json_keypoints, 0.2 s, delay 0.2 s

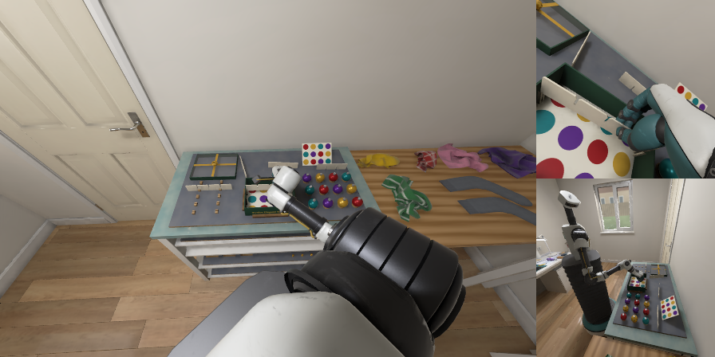R 409 -428 85, 11 -5 -99, 77 -62 11, 0, tips 15 40 124, 24 52 125, 7 52 125, -10 43 56, -22 42 51. Base. Head -42 49. Camera 48 -57 717, 49 -44 -75, -67 -74 0
{"arm": {"points": [395.7, -422.2, 204.6, 401.1, -421.6, 84.3, 416.5, -434.1, 86.6], "thumb": [14.9, 39.7, 123.8], "index": [23.9, 51.9, 125.3], "middle": [7.0, 51.7, 125.4], "ring": [-10.0, 43.1, 56.2], "little": [-22.0, 42.3, 50.9]}, "base": [0.0, 0.0, 0.000], "head": [-0.732, 0.851]}

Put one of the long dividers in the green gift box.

{"arm": {"points": [396.3, -422.1, 194.0, 401.6, -421.3, 73.7, 417.1, -433.8, 76.0], "thumb": [15.8, 58.3, 116.0], "index": [21.7, 43.8, 122.1], "middle": [5.6, 42.6, 121.1], "ring": [-10.1, 43.4, 56.1], "little": [-21.6, 42.3, 50.8]}, "base": [0.1, 0.0, 0.000]}
